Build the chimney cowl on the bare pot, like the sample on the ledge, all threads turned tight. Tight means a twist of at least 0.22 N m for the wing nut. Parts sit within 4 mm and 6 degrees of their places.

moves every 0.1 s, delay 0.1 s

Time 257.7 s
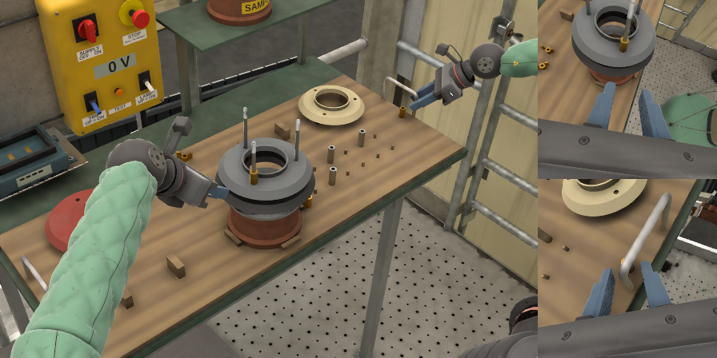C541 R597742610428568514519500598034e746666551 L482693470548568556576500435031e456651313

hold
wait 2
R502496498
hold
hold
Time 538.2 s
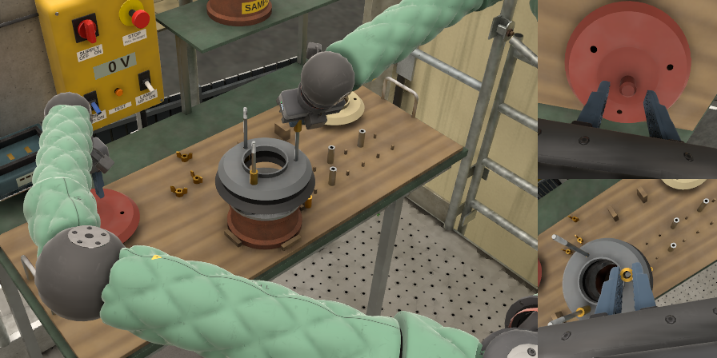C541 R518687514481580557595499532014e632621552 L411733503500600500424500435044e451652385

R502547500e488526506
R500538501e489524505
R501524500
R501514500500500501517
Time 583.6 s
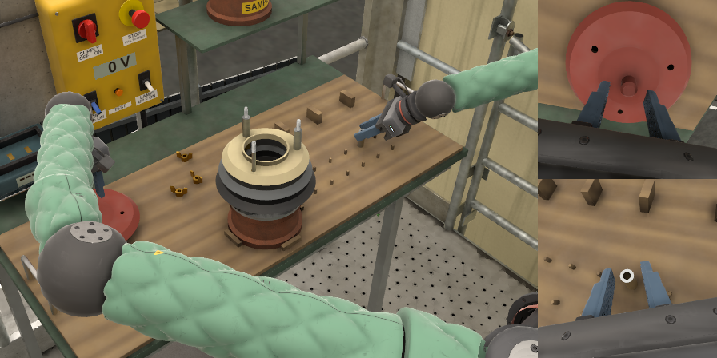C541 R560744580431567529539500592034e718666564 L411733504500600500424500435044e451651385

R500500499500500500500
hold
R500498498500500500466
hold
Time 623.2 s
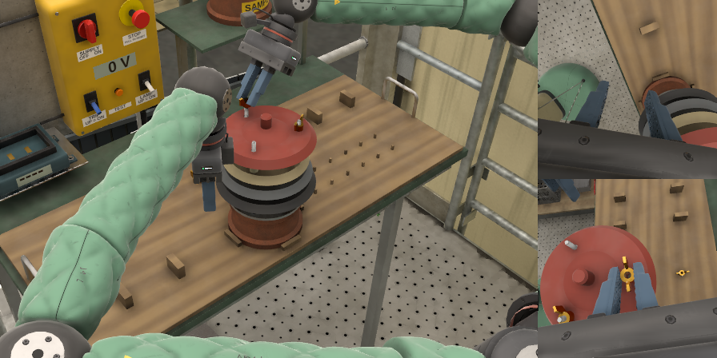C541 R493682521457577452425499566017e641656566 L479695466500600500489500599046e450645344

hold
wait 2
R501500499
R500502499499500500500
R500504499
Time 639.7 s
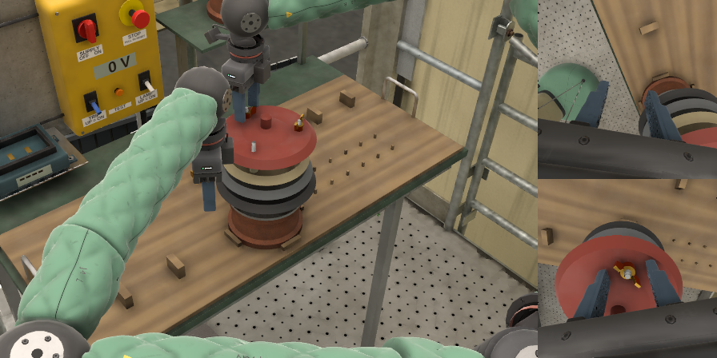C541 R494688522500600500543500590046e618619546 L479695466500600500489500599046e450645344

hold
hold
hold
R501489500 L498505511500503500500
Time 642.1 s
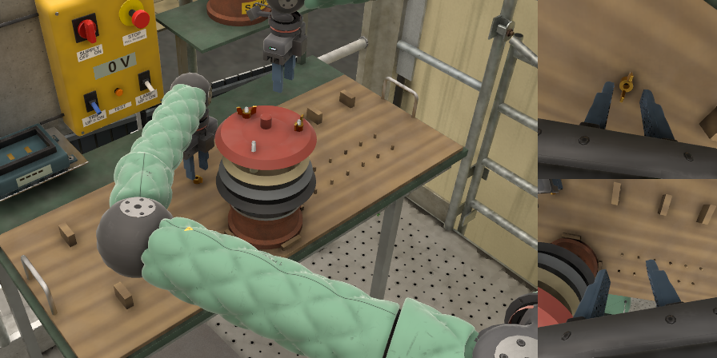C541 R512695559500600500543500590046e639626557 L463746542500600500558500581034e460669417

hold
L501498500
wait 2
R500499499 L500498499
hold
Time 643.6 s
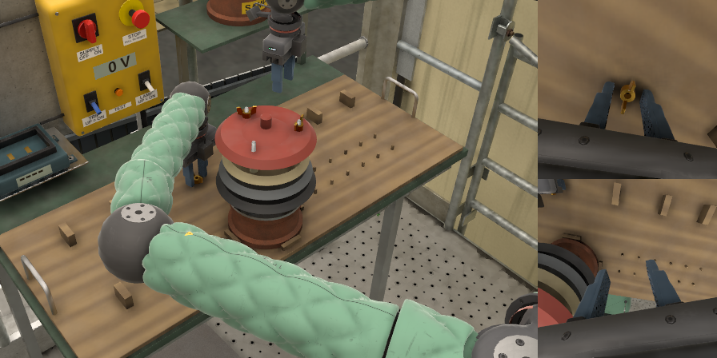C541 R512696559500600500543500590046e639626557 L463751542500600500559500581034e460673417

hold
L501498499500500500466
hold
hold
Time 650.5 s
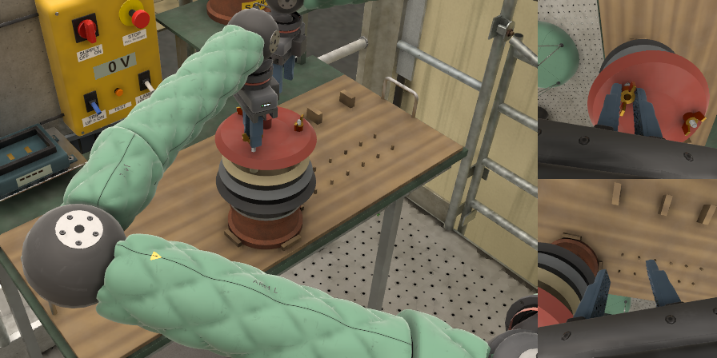C541 R512695559500600500543500590046e639626557 L497685494500600500457500591017e454635376

L502495500
L501495500
L500498499
L500501499
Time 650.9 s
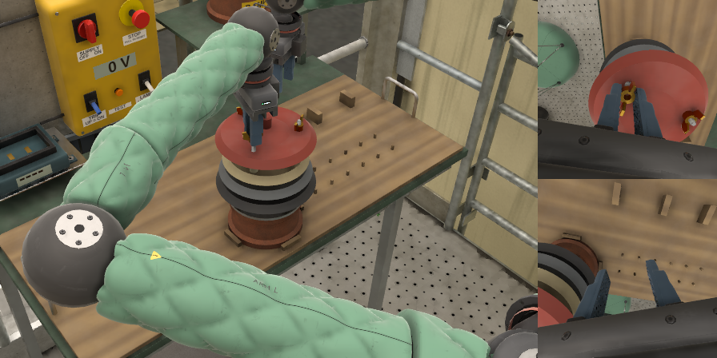C541 R512695559500600500543500590046e639626557 L498684494500600500458500591017e454634376

L501503500
L502504500
L502504500
L502507500
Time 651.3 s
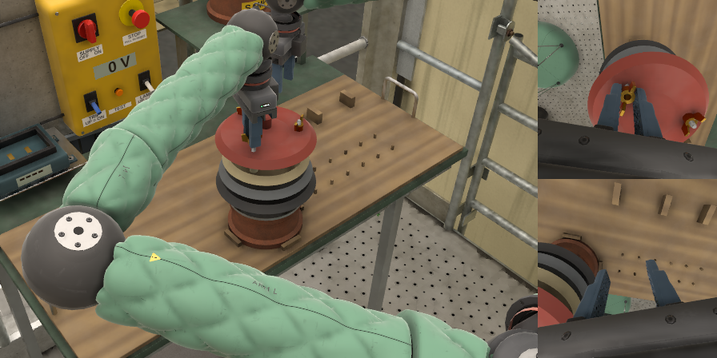C541 R512695559500600500543500590046e639626557 L497685494500600500457500590017e453635376

L501499500500500500500
hold
L502499500
hold
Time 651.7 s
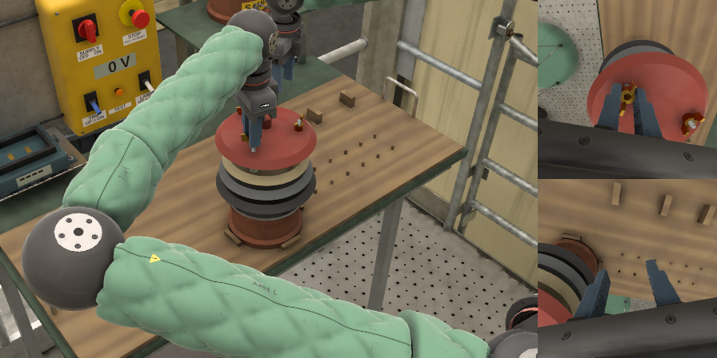C541 R512696559500600500543500590046e638626557 L497685494500600500457500590017e453635376

hold
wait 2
L501500499
L501502499
L501505499499500500500
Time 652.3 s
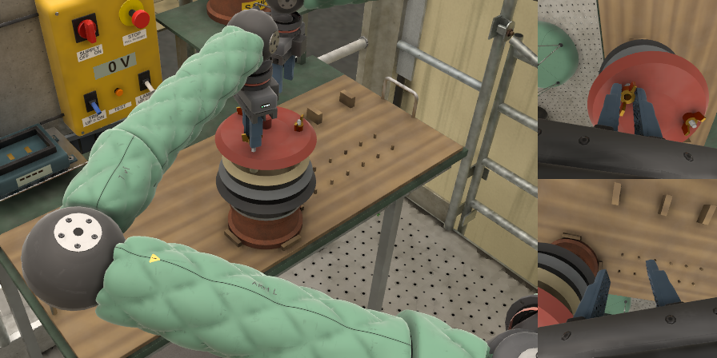C541 R512695559500600500543500590046e639626557 L497685494500600501457500590017e453635376

L502507499
L501499500500500500500
hold
hold
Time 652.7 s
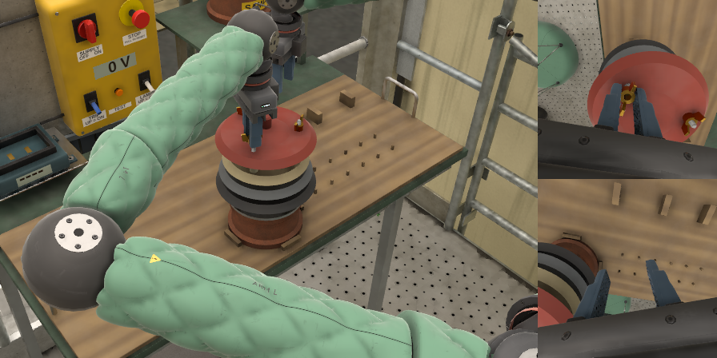C541 R512696559500600500543500590046e638626557 L497685494500600501457500590017e453636376

hold
hold
hold
L502498499
L502496499499500500500
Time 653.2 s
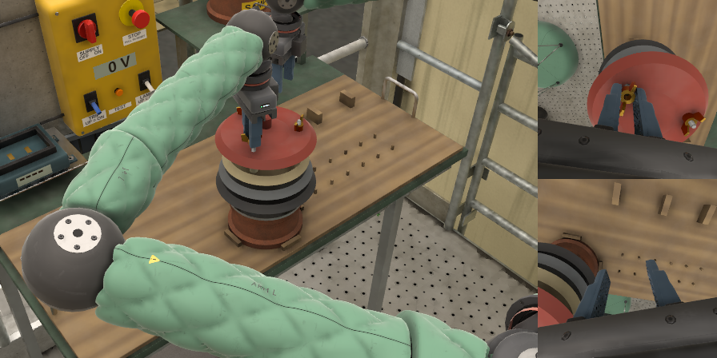C541 R512695559500600500543500590046e639626557 L497685494500600500457500590016e453636376

L502494500
L503495501
hold
L503500500
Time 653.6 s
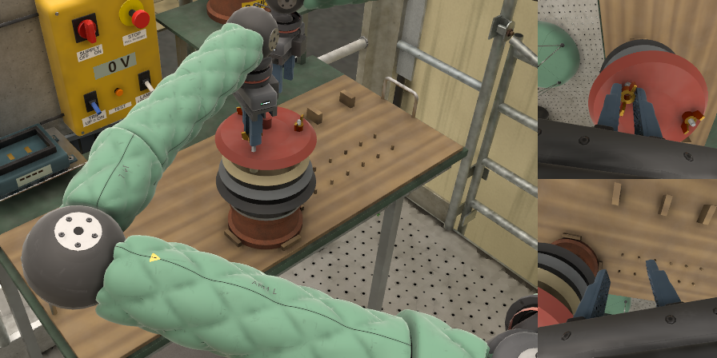C541 R512695559500600500543500590046e639626557 L497684494500600500457500590016e453635376

L503503500
L502505500
L501505500
L502505500
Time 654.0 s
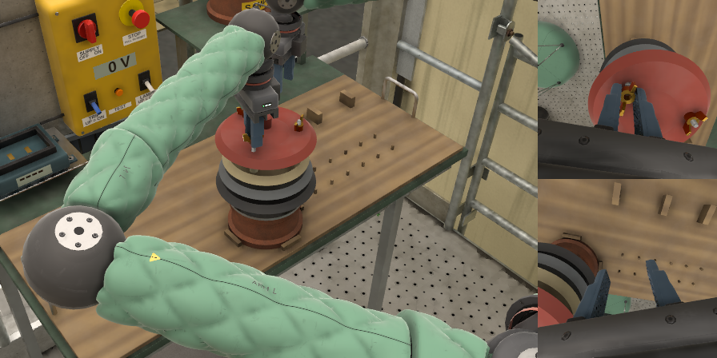C541 R512695559500600500543500590046e639626557 L498685495500600500457500590016e453636377

L502504500
L502503499
L501503499
hold
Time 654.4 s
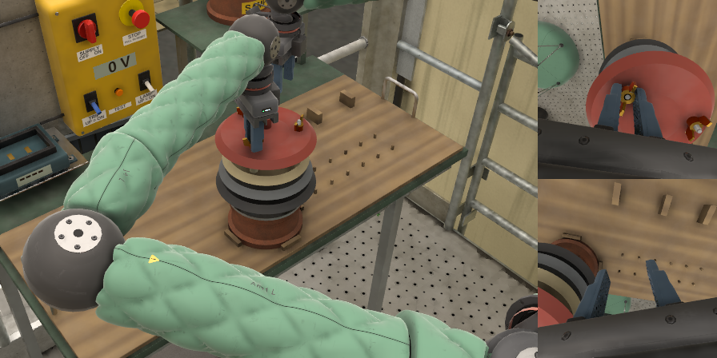C541 R512696559500600500543500590046e639626557 L498688495500600500457500590016e453637377

hold
hold
L501498499500500500530
hold
hold
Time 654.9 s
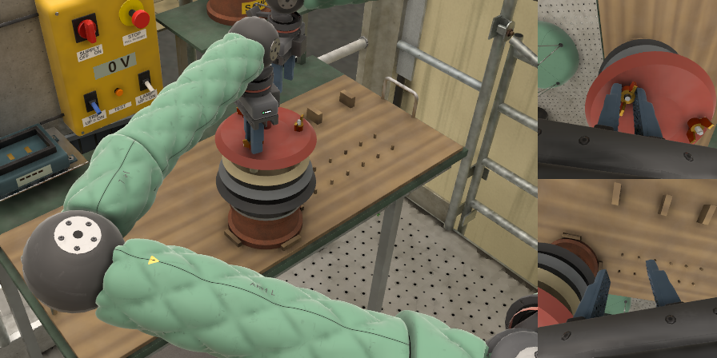C541 R512695559500600500543500590046e639626557 L498689495500600500457500591016e453638377

hold
L502499500
hold
L507497499
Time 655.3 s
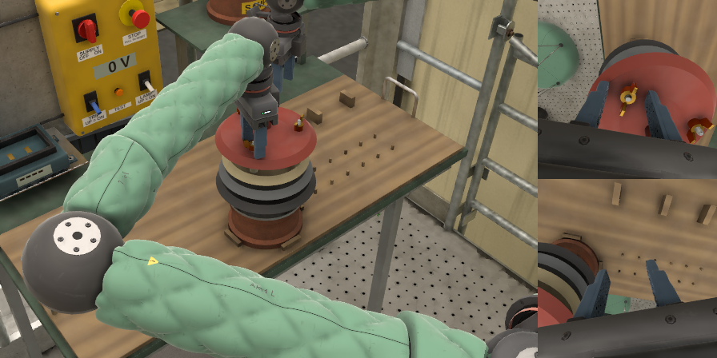C541 R512695559500600500543500590046e639626557 L498689494500600500457500591046e453638376

L519493496e502496508
L527492492e503494508
L523494487500498501500
L513498484500496500500
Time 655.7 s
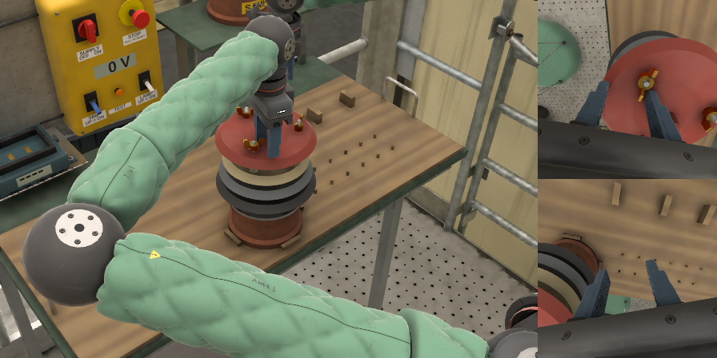C541 R512696559500600500543500590046e639626557 L505687492500600500457500590046e453635377

L504498483500496500500
L495499483500496500500
L484498484500496500500
L479498488499496500500e497505486
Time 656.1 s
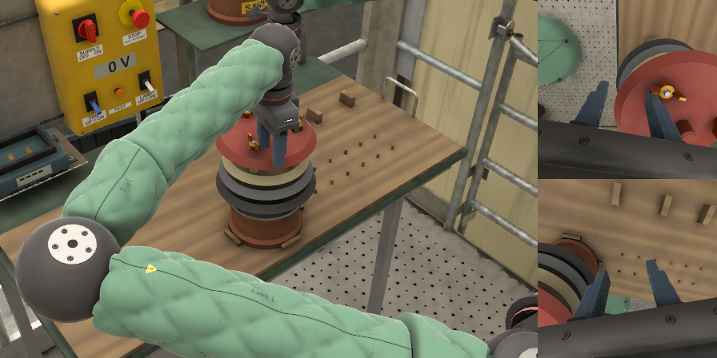C541 R512695559500600500543500590046e639626557 L506687486500600500453500588047e453636372

L480498495499496500500
L486499503500496500500
L490499511500496500500
L493499516500496500500
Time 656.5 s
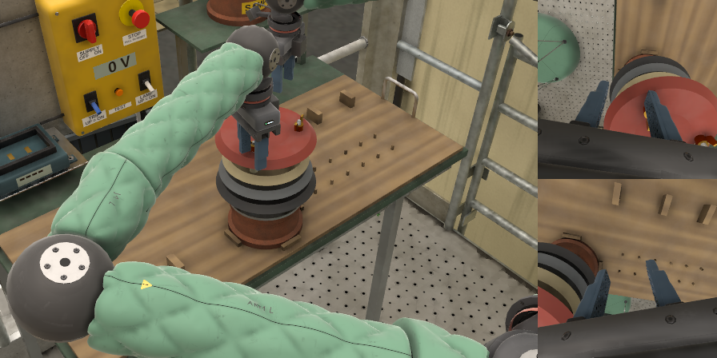C541 R512695559500600500543500590046e639626557 L497687484500600500447500585046e452637367

L498498517500496501500
L507498517500496501500
L518498518500496500500e505496528
L525498516501496500500e505495526
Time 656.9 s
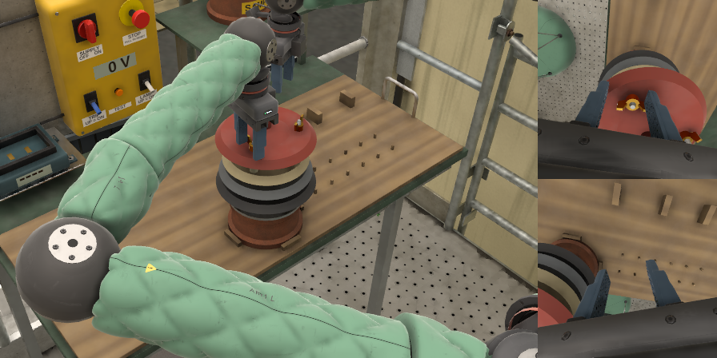C541 R512696559500600500543500590046e639626557 L497687491500600499442501581046e453636373

L524498509501496500500
L520498499500496500500
L516499490500496500500
L513498486500497500500
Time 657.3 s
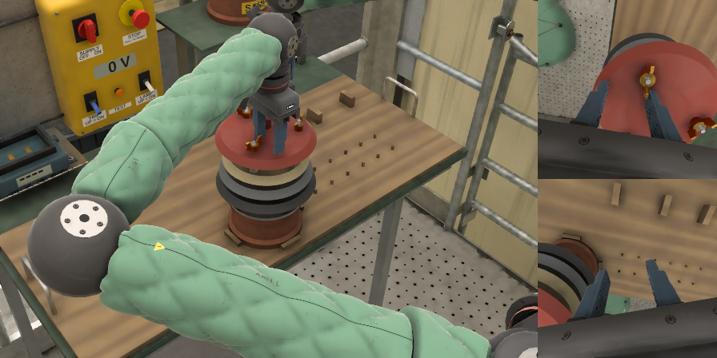C541 R512696559500600500543500590046e639626557 L505687494500600500437500578047e454634379

L508498484500497500500
L500498483500496500500
L489498481500496500500e496505482
L482499482500496500500e497505482
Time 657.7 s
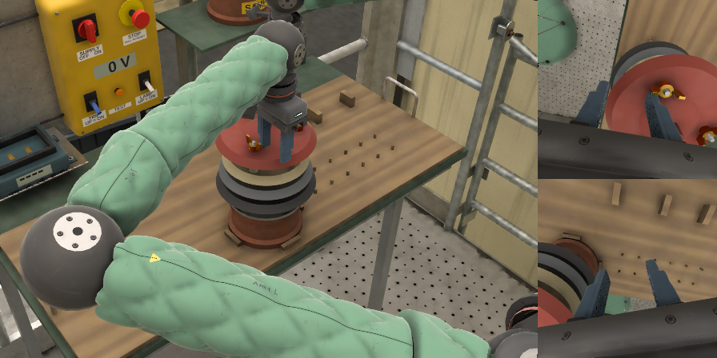C541 R512695559500600500543500590046e639626557 L507687487500600500433500574047e453634375

L482499489500496500500
L485499499500496500500
L487499509499496500500
L489499515499496500500
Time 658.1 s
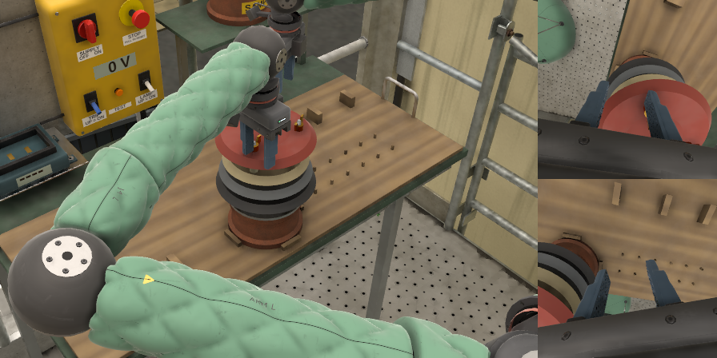C541 R512695559500600500543500590046e639626557 L500687484500600500429500570046e452635367

L494499516500496500500
L503499517500496501500
L513498520500496501500e505495529
L520498520500496501500e506494530
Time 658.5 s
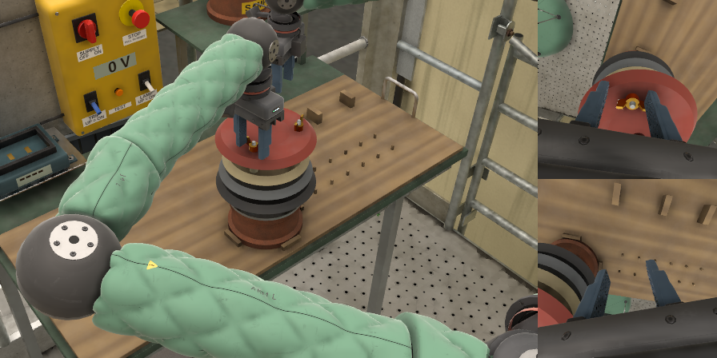C541 R512696559500600500543500590046e639626557 L498687491500600499425501566046e453635373

L521498514501496500500e505497524
L520498504501496500500
L518498494500496500500
L516498488500496500500
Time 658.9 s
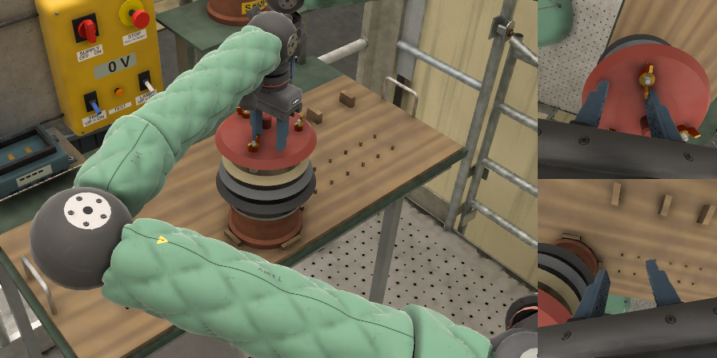C541 R512696559500600500543500590046e639626557 L505687496500600500421500562047e455632380

L511498486500496500500
L504498484500496500500
L494499479500496500500
L486499479500496500500e495506479
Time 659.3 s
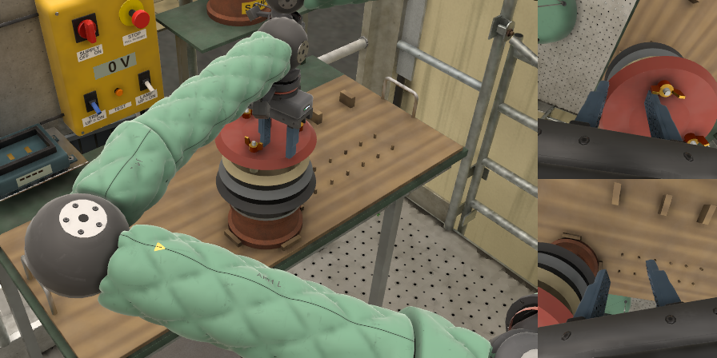C541 R512695559500600500543500590046e639626557 L509687490500600500417500556047e455631377

L484499485500496499500
L486498495500496500500
L485498504499496500500
L487498511499496500500
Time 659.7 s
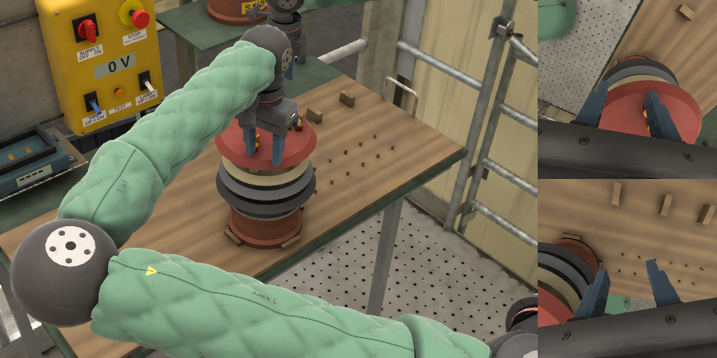C541 R512695559500600500543500590046e639626557 L502687485500600500414500551046e453633369

L492499515500496501500
L498499518500496501500
L508498523500496500500e505497529
L515498524500496500500e507495533
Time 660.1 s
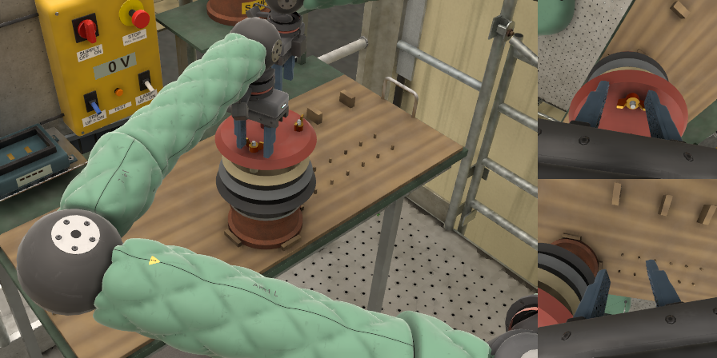C541 R512696559500600500543500590046e639626557 L498687490500600499412500547046e453633373

L517498517501497501500
L515498509501497501500
hold
hold
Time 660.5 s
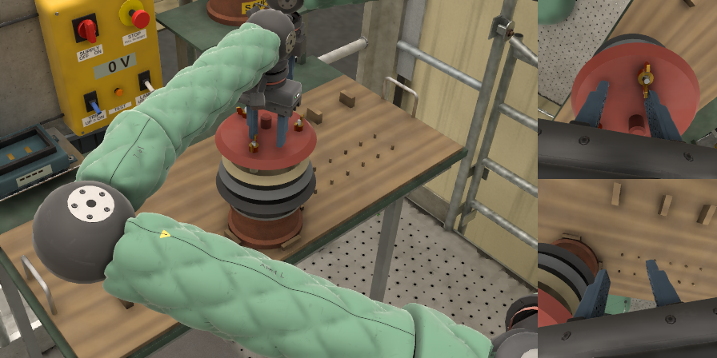C541 R512696559500600500543500590046e639626557 L504687498500600500409500542047e456630381

hold
hold
L510499496
L518499492
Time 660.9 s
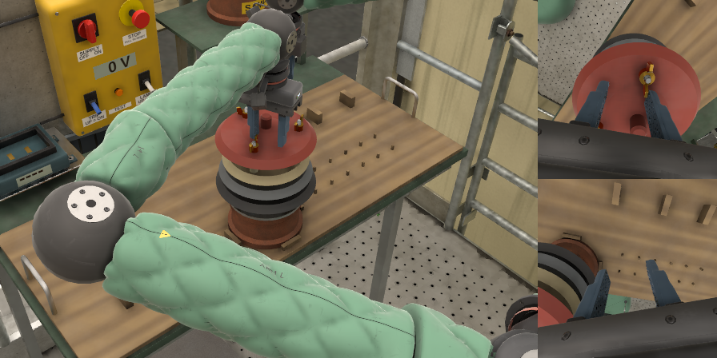C541 R512695559500600500543500590046e639626557 L504687498500600500409500542046e456630382

L517498488
L510498485
L499498479e496504485
L491499474e495505478
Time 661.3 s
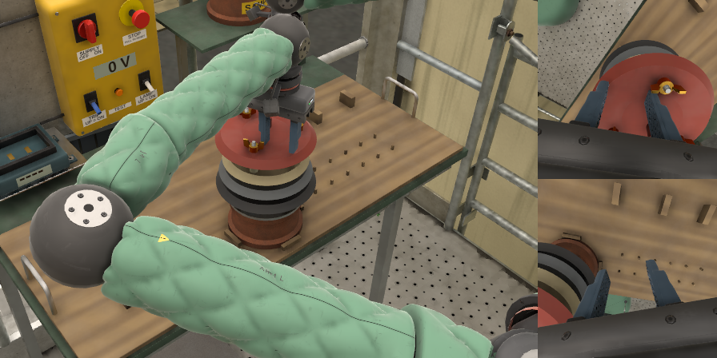C541 R512695559500600500543500590046e639626557 L510687494499600500409499542047e455630380

L487498479
L486499489
L484499500
L483499507
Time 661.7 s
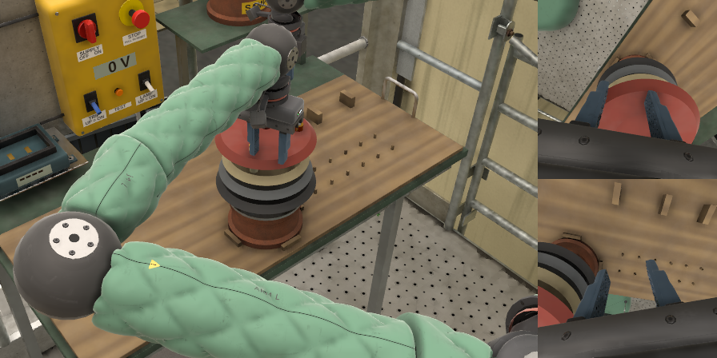C541 R512695559500600500543500590046e639626557 L504687486500600500409500542046e454632370

L488499512
L494499515
L503498521500500500500e504498526
L512498525e506496532
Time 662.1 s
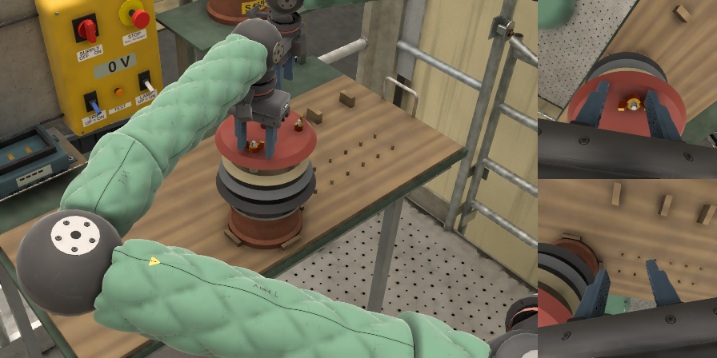C541 R512696559500600500543500590046e639626557 L499687491500600500409500542046e454633372

L517498521
L515499511
L503499501
L490501495
